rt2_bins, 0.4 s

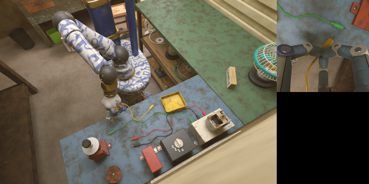R 388 -189 63, 29 -25 -93, -21 -96 19, 1, tips 0 -10 132, 6 3 130, -8 6 133. Base. Camera 713 -155 775, -47 18 -86, 45 89 -7

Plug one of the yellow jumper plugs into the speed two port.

0 160 193 126 115 113 173 255 128 128 128 128 128 128 128 128 128 128 128 128
